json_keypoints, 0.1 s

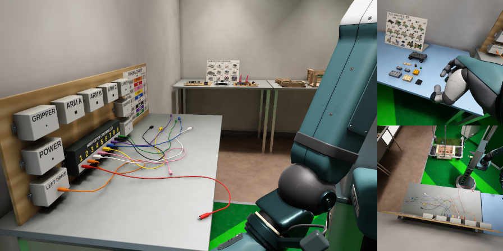R 442 -303 122, 53 11 -84, 20 -98 0, 15, tips 17 25 106, 17 68 108, 7 43 74. Base. Camera 663 -228 491, -86 -41 -31, -43 90 -1
{"arm": {"points": [378.4, -316.1, 223.1, 438.7, -285.6, 122.3, 445.8, -320.1, 122.3], "thumb": [16.8, 25.5, 106.4], "index": [17.3, 68.3, 107.7], "middle": [6.6, 43.1, 74.2]}, "base": [0.0, 0.0, 0.000]}

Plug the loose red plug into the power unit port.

{"arm": {"points": [377.7, -316.7, 223.0, 438.2, -285.8, 122.5, 445.5, -320.2, 122.4], "thumb": [16.6, 25.8, 106.4], "index": [17.6, 68.1, 107.9], "middle": [6.6, 43.2, 74.3]}, "base": [-27.3, 1.6, -0.124]}
